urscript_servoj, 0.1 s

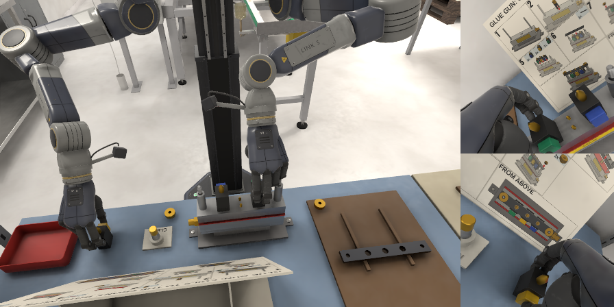R joints 72 79 -112 93 51 -36 42, 521 -341 891, 2 2 -100, 100 0 2, 41, tips 15 18 124, 24 75 125, 7 75 126, -10 43 56, -22 42 51. L joints 22 95 -104 98 54 -69 87, 525 40 1001, 1 0 -100, -100 0 -1, 53, tips 15 -13 124, 23 -81 125, 7 -82 125, -10 -40 66, -21 -39 59. Torso joints 631. Base. Camera 920 -44 1483, -72 5 -69, 11 99 -4
servoj([1.2586, 1.3707, -1.9539, 1.6206, 0.8872, -0.6279, 0.7358]) # right
rq_move(146) # right
set_thumb([0.015, 0.018, 0.124]) # right
set_index([0.024, 0.075, 0.125]) # right
set_middle([0.007, 0.075, 0.126]) # right
set_ring([-0.010, 0.043, 0.056]) # right
set_little([-0.022, 0.042, 0.051]) # right
servoj([0.3893, 1.6627, -1.8138, 1.7155, 0.9399, -1.2107, 1.5239]) # left
rq_move(114) # left
set_thumb([0.015, -0.013, 0.124]) # left
set_index([0.023, -0.081, 0.125]) # left
set_middle([0.007, -0.082, 0.125]) # left
set_ring([-0.010, -0.040, 0.066]) # left
set_little([-0.021, -0.039, 0.059]) # left
set_torso([0.631])
set_base([0.000, 0.000, 0.0000])

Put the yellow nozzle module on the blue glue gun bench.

servoj([1.2605, 1.3661, -1.9565, 1.6199, 0.8800, -0.6266, 0.7376]) # right
rq_move(139) # right
set_thumb([0.015, 0.016, 0.124]) # right
set_index([0.024, 0.077, 0.125]) # right
set_middle([0.007, 0.077, 0.126]) # right
set_ring([-0.010, 0.041, 0.056]) # right
set_little([-0.021, 0.042, 0.051]) # right
servoj([0.3862, 1.6505, -1.8277, 1.7110, 0.9229, -1.2011, 1.5332]) # left
rq_move(135) # left
set_thumb([0.015, -0.018, 0.124]) # left
set_index([0.023, -0.076, 0.125]) # left
set_middle([0.007, -0.077, 0.125]) # left
set_little([-0.022, -0.039, 0.059]) # left
set_base([0.000, 0.000, 0.0002])
